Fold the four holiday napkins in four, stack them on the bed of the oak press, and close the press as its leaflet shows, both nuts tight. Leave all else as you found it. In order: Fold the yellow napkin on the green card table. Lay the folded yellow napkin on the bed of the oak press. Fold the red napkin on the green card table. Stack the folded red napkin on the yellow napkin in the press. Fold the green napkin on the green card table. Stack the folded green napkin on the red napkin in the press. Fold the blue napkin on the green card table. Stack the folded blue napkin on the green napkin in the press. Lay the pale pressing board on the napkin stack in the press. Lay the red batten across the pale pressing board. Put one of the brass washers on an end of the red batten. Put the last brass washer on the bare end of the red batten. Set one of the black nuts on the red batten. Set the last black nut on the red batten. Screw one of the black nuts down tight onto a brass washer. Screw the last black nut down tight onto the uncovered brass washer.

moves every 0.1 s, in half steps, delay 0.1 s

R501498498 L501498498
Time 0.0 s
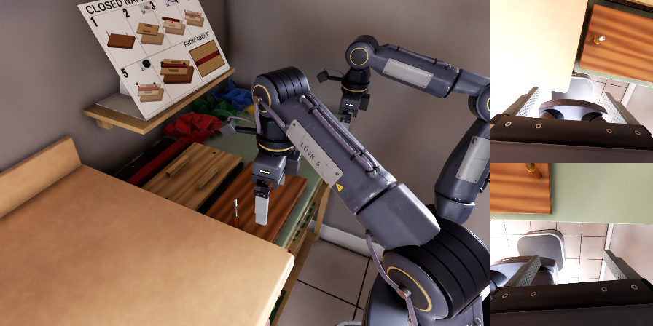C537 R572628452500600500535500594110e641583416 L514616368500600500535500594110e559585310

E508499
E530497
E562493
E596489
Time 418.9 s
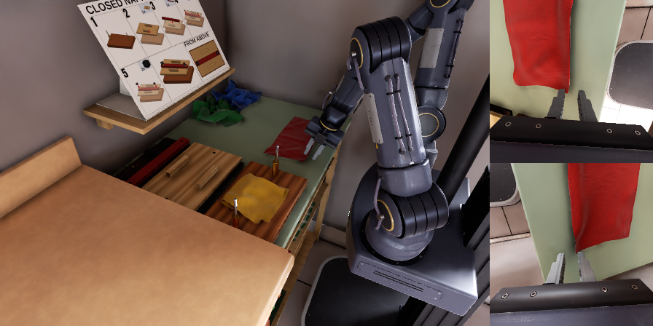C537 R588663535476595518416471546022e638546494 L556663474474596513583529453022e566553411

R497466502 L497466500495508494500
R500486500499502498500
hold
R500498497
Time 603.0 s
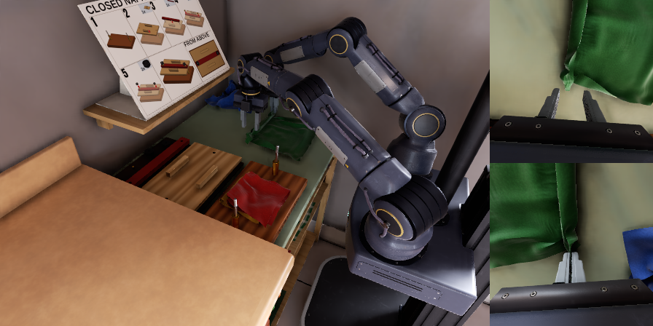C537 R531668556505600506410502543002e576574500 L507656504500600500592499461040e541592435

L552486472505472506508
L550488474505472506500
L553486474505470506500
L552486475505472506500
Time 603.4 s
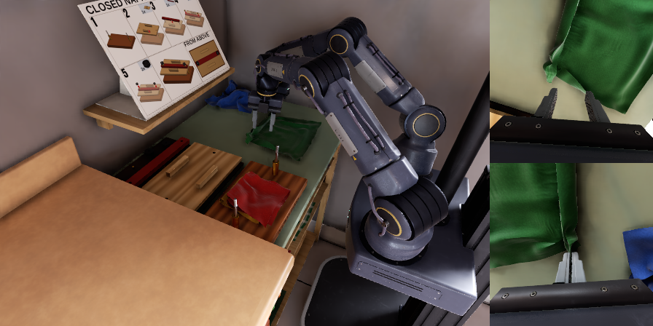C537 R532668556505600506410502543002e576574500 L518654499495600503598505481048e546575426

R500498497 L550488474505472506500
L544494476507470502500
L538500481512470499503
L533506484516472498500
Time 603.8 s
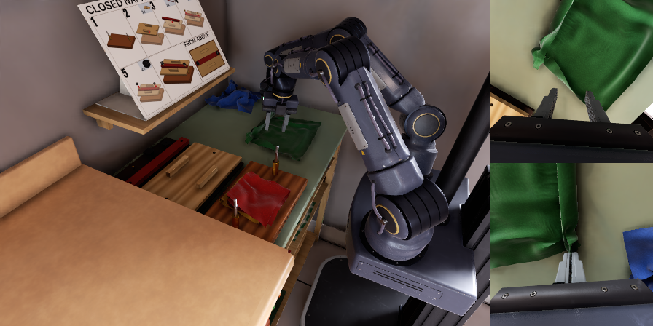C537 R532668556505600506410502543002e576574500 L528652494491599506600509503048e553565421

L533506484516472498500
L536506485514470499500
L535504486514470499500
L533504484514472499500
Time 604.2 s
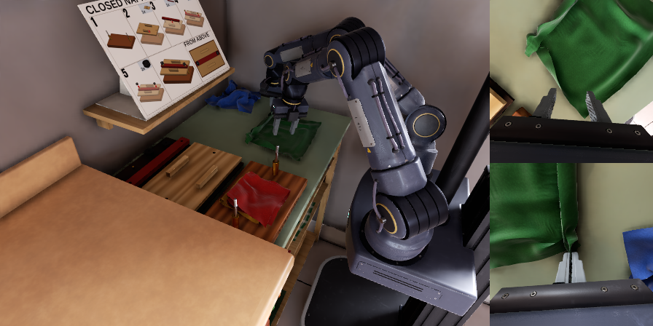C537 R531668556505600506410502543002e576575500 L535654492489598515597507525051e557559416

L532506483516472498500
L532506483516472498500
L532504486514474499500
L520502490507484499500
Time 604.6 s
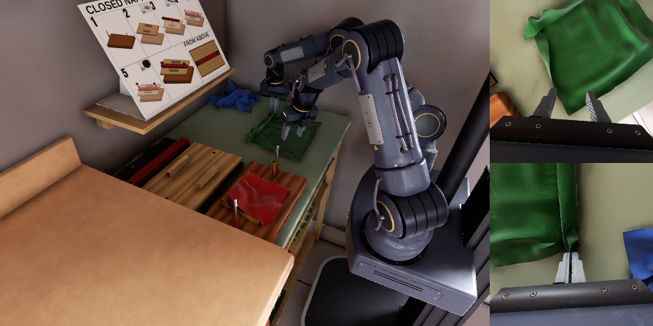C537 R531668556505600506410502543002e576575500 L542655489487596524590501545051e563554412

hold
hold
L502498499500500500500
hold
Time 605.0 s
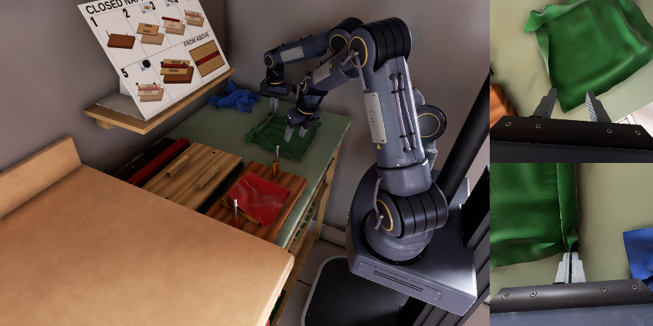C537 R531668556505600506410502543002e576575500 L543656488486596525587500549051e566553411

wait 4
L500498500
hold
hold
L500500497
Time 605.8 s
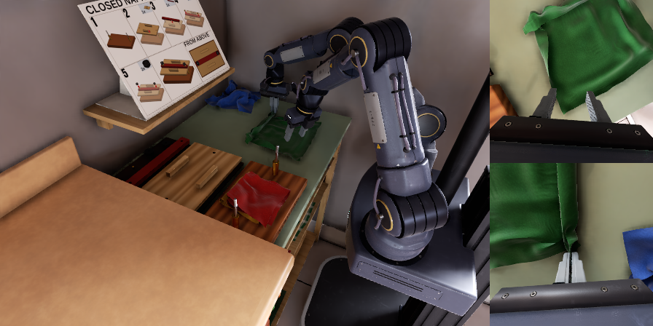C537 R531668556505600506410502543002e576575500 L543656488486596525587500549051e566553412

hold
R500500497500500500512
R499502496
R499502496501498502520
R500500497
R500498497500500500500
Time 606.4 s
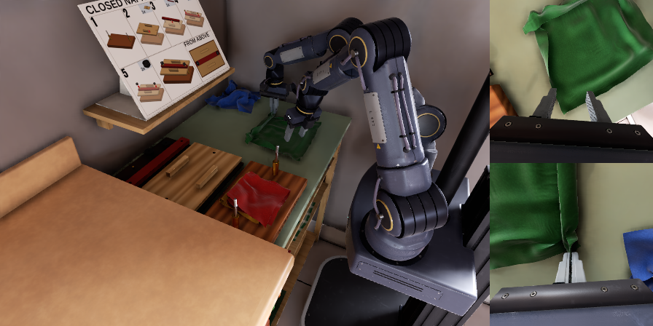C537 R531669556505600506410502543007e576575500 L543656488486596525587500549051e566553412

hold
R502500499500500500509
R500500500
hold
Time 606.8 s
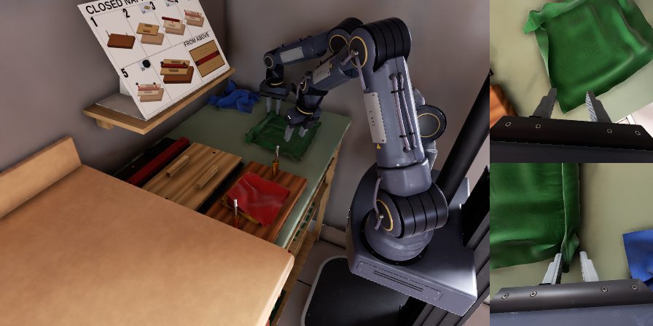C537 R531669556504600506410502543031e576575500 L543656488486596525587500549051e566553412

hold
R500498497500500500509
hold
hold
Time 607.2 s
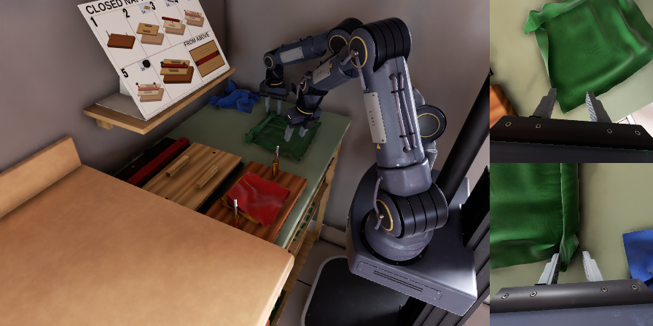C537 R531669556504600506410502543040e576575501 L543656488486596525587500549051e566553412

hold
R502484499
R503462500
R501444502
R501438502e508484491
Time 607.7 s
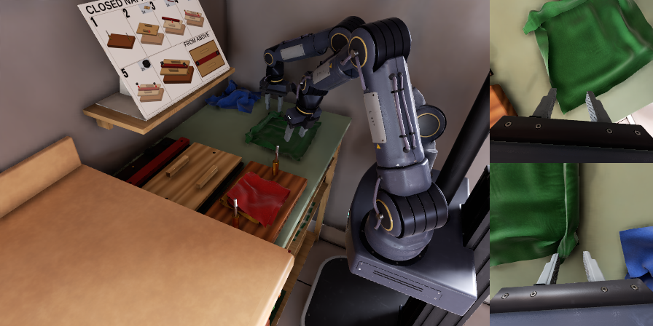C537 R531664556504600506410501543040e577574500 L543656488486596525587500549051e566553412

R503454500
R502476499
hold
hold
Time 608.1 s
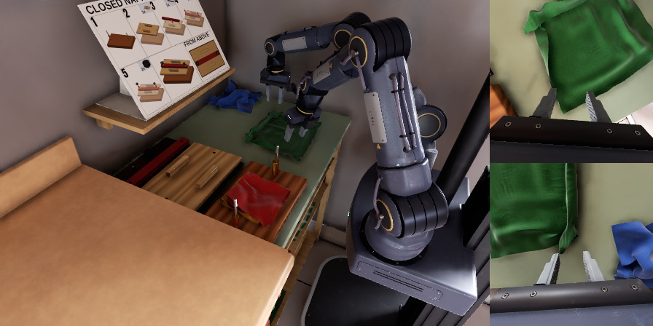C537 R531657557504600506410501543040e579571499 L543656488486596525587500549051e566553412

R527494486501510502500 L502502493496504498497
R553488474502522503503 L504504489491508495495
R568484467504526505500 L506506485489508493500
R568486470504524505504 L506506488488508494500
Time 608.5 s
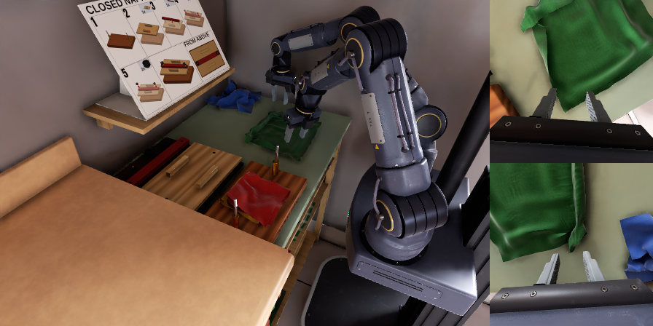C537 R538655554503600507414500552040e582566496 L544656487489597522589500546051e564553412

R566486471504524505500 L504506489488510494495
R565488470501526504500e541462471 L506506488488510494500
R565500470500530500500 L503508485488510494500
R564512468498534497500 L506510485488512494500
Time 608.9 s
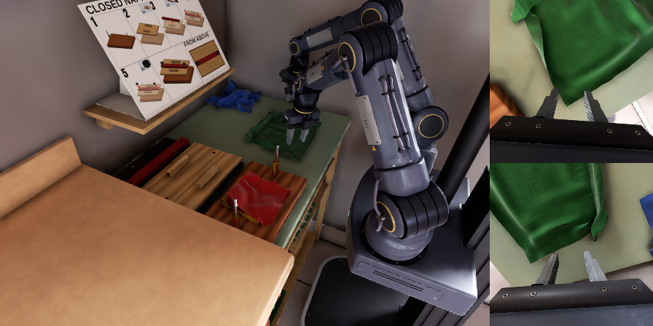C537 R552653548501600508426496567044e593556490 L545658485494599513592500540044e561555413

R564518468498536497500 L505512486488514497500
R564518468498536497500 L506510485488514497500
R566518467498536497500 L506510485486514495500
R561516468498534497500 L505510486488514494500
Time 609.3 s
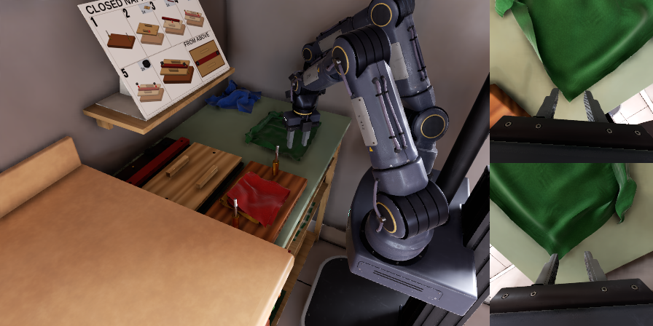C537 R566657541505600505445498584044e598552487 L546661482498600504595500530044e559558415

R538510481498522497500 L503506490
R515502491
hold
hold
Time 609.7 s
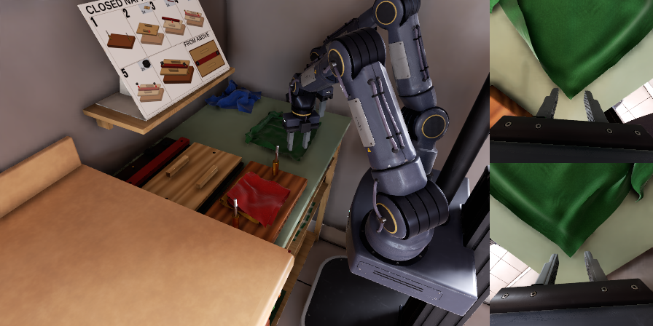C537 R572659538507600503457500590044e600550485 L546662481500600500597500525044e557559417

R499516496501502502500e483508501 L503512500500502500500
R498534494500506503500e474516505 L503526500498504501500
R497544492498508501500 L503534500498506501500
R497540492498506501500 L503530500501506502500
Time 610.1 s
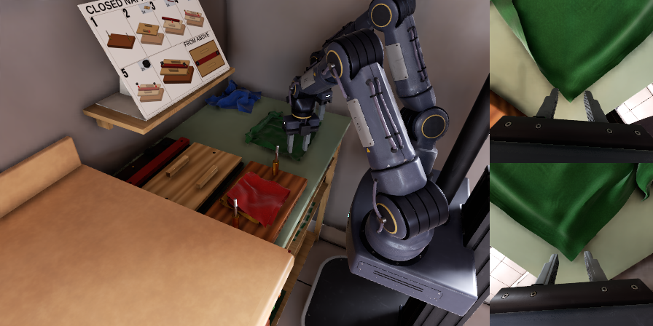C537 R572664538506600503459500591044e597552485 L546666481500600499597500524044e557560418

R498528494501504502500 L502520499
R499516496 L502514499
R500508497 L502510499
R502508499 L500510497
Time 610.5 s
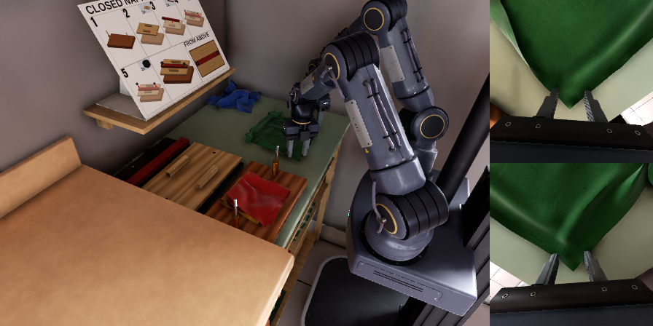C537 R571670537506600503462500592044e594554487 L547670482500600500598500522044e557562421

R500508497 L500510497
R500508497 L500508497
L502504499
R502502499 L502504499
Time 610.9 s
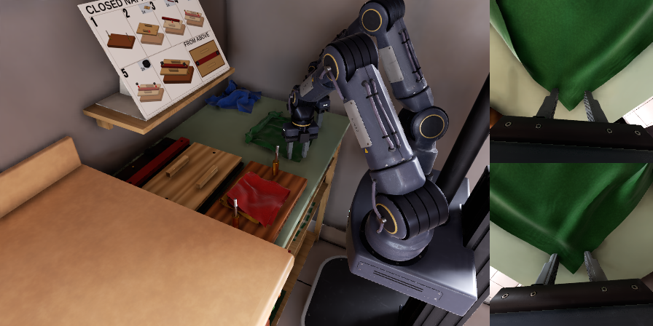C537 R571672537506600503462500592044e593555488 L546672481500600500598500522044e556563421

hold
R502502499500500500500
R502502499500500500494 L500504497500500500495
hold
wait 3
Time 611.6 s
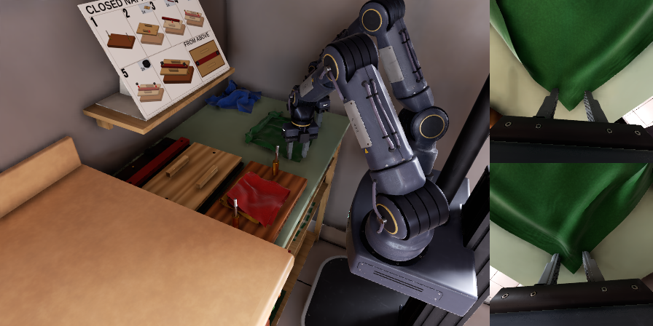C537 R571672537505600502462500592038e593555488 L546672481500600500598500522044e556563421

hold
R502502499500500500495 L502504499500500500494
hold
hold
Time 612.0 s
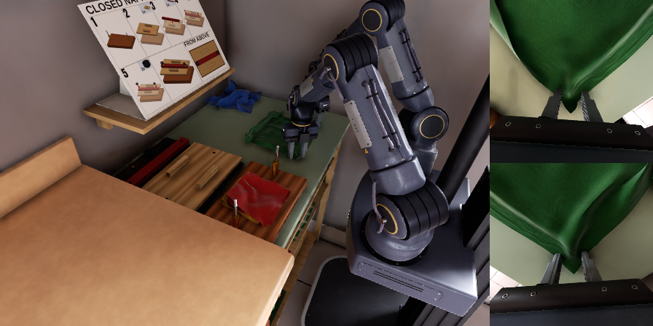C537 R571672537505600502461500592033e593555489 L546672482500600501598500522033e556563421

R502502499502500499494 L502504496498500501494
hold
hold
R503502500500500500500 L500504497499500498500
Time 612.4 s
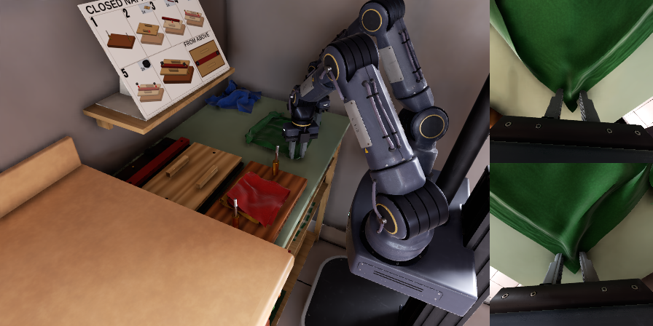C537 R571672537505600502461500592028e593555488 L547672482499600500598501522027e556563422

R503502500500500500494 L500504497499500498495
hold
hold
hold
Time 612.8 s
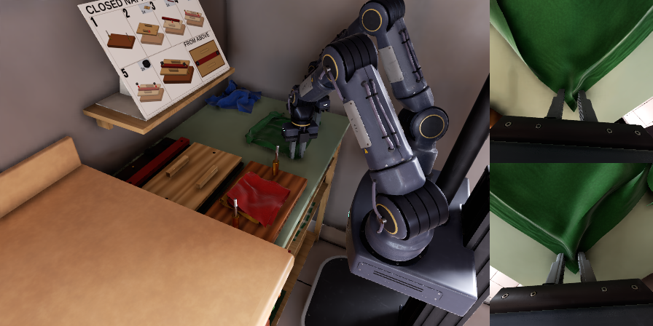C537 R571672537505600502461500592022e593555489 L546672482500600500598500522023e556564422

R502502499502500499494 L502504496500500500493
hold
hold
hold
R503502500500500500494 L501504494498500501495
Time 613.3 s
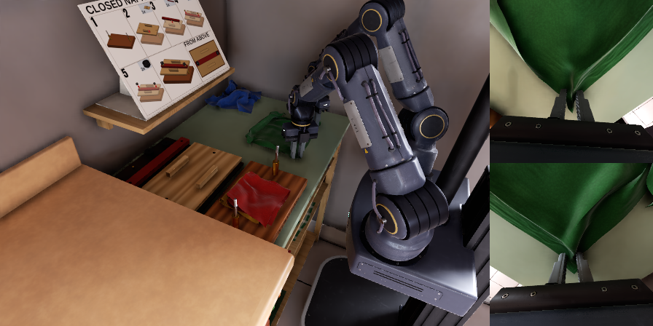C537 R571672537506600502461500592017e593555488 L546672482500600501598500522016e556563421

hold
hold
hold
R503502500502500499496 L501504494499500498496
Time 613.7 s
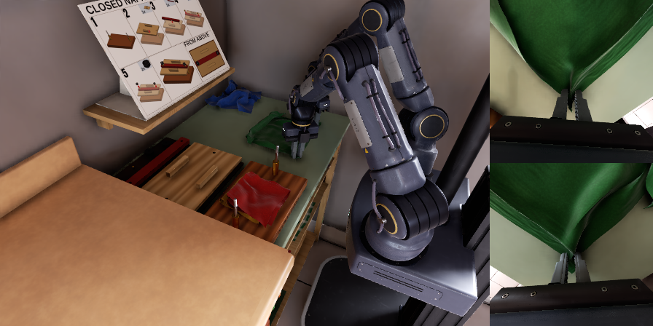C537 R571672537505600502461500592011e593555489 L547672482499600501598500522012e556563422

hold
hold
hold
R503502500500502500495 L501504494498500501495
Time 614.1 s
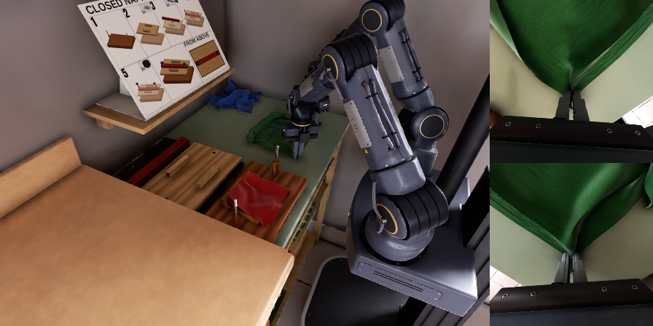C537 R571672537505600502461500592005e593555488 L547672482500600501598500522006e556563421

hold
hold
hold
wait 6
R503480500506496501500 L496480498498502501500
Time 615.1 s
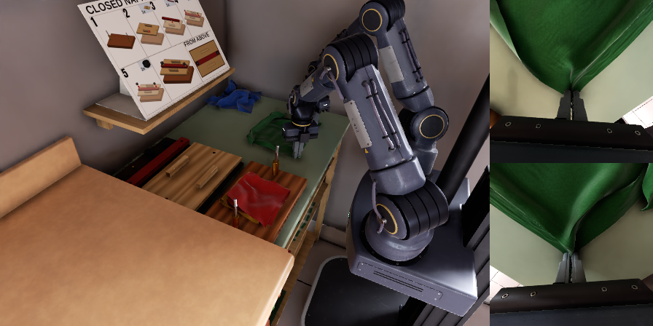C537 R571672536505600501462501592002e593555489 L547672482500600501598500522002e556563421

R503458500507492502500 L494458502498504501500
R502442499508492504500 L492442506500506503500
R500442500505492504500 L494442505501506504500
R499442498505490504500e534476476 L492442506501506504500
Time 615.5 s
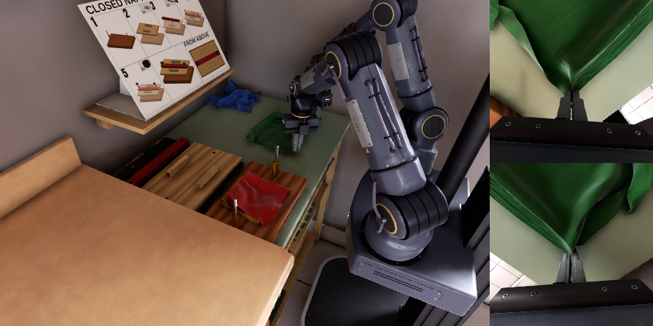C537 R571663536503600506457496590002e598551485 L545663483498600501598501519002e557561419

R497440500505490504500 L491440507501506502500
R485432504506492505500 L481432512502506506500
R473422511506494508500 L473424514505506509500
R467416513507494509500 L468416514504506512500
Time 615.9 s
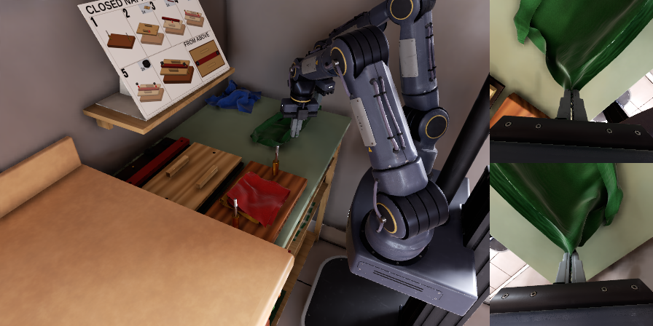C537 R569650537499600509452491587002e607546481 L542650486495600502599505514002e558558415

R467418513506492508500 L467418516504506512500
R467416516505492509500 L467416516504508512500
R467416516506492511500e519496495 L467416516506508511500
R465416514506492511500 L467416516506506511500
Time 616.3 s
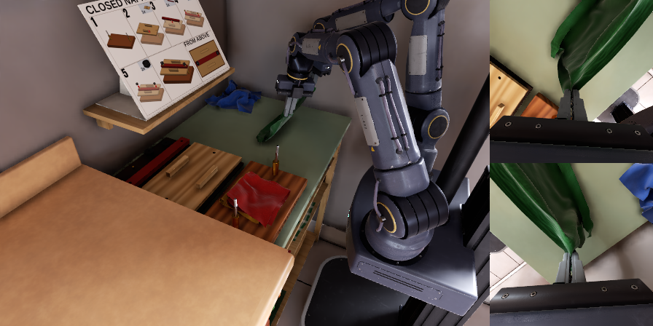C537 R561632541491599513448484584002e615544480 L535632489487599506599512510002e560555412

R464416513507492509500 L465416514504506512500
R462426517507494509500 L462426517504506512500
R459434519507496512500 L459436519505504514500
R455438520508496514500 L455440520505502514500
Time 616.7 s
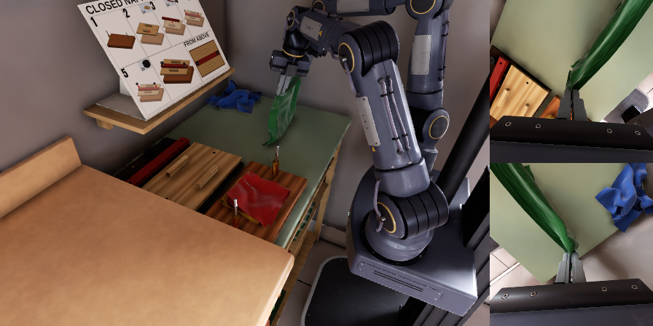C537 R553616545483597517445476580002e617543479 L527616493480597510598520506002e561555412

R455436520508496514500 L455438520507504515500
R456438519508496514500 L457436520507504515500
R456436519508496514500 L457436520507504515500
R457436520508496514500 L457438520505502514500
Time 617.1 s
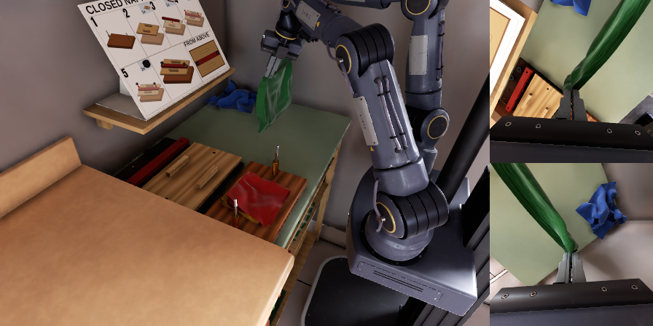C537 R544603549474594522446467577002e615544481 L518603498470594515595530505002e560557415

R461440518507498512500e470508503 L461442518505502514500
R475462510505498506500e477506500 L475462510505502509500
R490486500
R502496499501500502500
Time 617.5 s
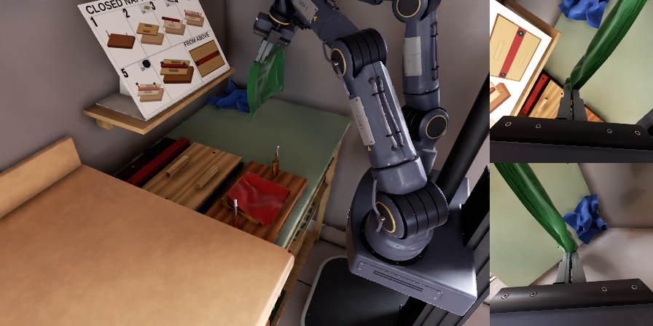C537 R537593553467591525447461575002e611545481 L511593502464591518593536504002e560561420

hold
hold
L500498497
hold
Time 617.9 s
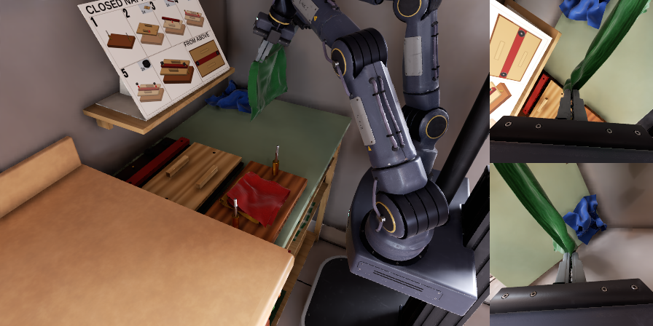C537 R537593553467591525447460575002e611545482 L511593501464591518593536504002e560560420

hold
hold
hold
hold
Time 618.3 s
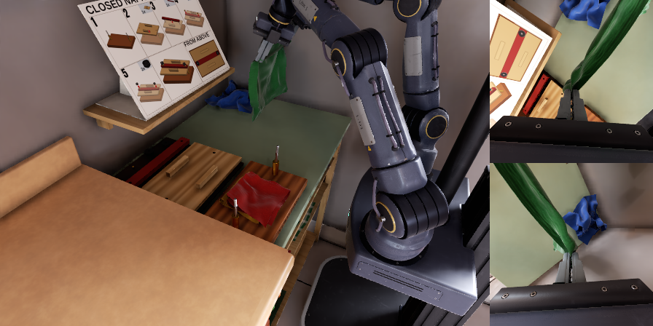C537 R537593553467591525447460575002e611545482 L511593501464591518593536504002e560560420

hold
hold
hold
hold
